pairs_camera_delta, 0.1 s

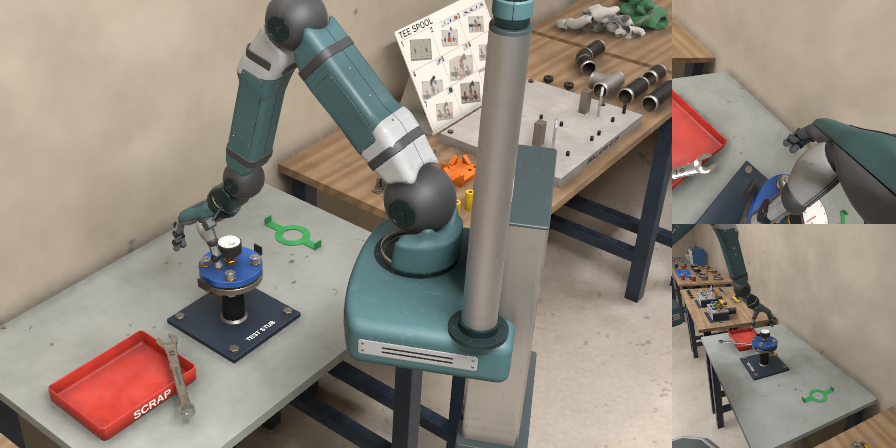R -271 59 1962, -3 85 53, -78 -35 52, 95, tips 15 -8 124, 21 103 125, 4 102 125. Base. Camera 1333, 0 -83 -55

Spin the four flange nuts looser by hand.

position x=+4 y=+20 z=+20 rotation rx=+0.0 ry=+0.9 rz=+0.6 grip=-9 thumb thumb_x=+0 thumb_y=+6 thumb_z=+1 index index_x=+0 index_y=-6 index_z=+1 middle middle_x=+0 middle_y=-3 middle_z=+1 | base forward=+0 left=+0 turn_left=+0.0
